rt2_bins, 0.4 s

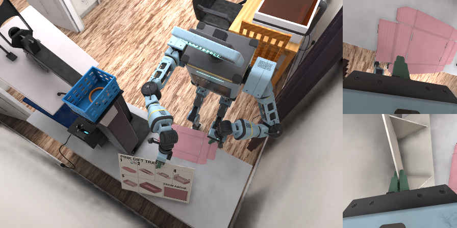R 691 -29 1037, 52 -6 -85, -83 -26 -49, 3. L 363 143 824, 23 -27 -94, 15 -94 30, 0. Base. Camera 882 226 2178, -38 -27 -88, -49 87 -6

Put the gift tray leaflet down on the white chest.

0 148 132 106 129 128 75 254 128 128 128 128 128 128 255 128 128 128
